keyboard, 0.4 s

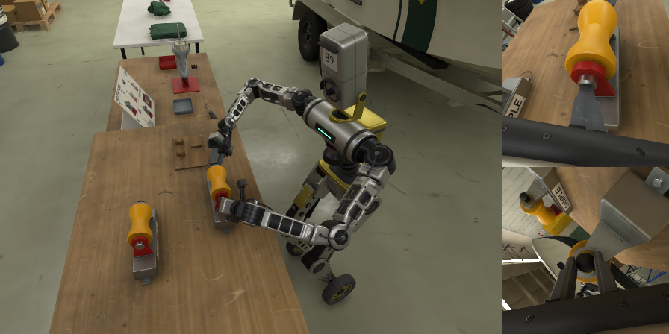R -137 843 990, -19 28 -94, 56 82 13, 25. L -91 845 778, -48 54 69, 84 50 20, 0. Base. Camera 961, 0 65 76, 100 -1 0

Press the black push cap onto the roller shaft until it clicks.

R> d2 s8 x25
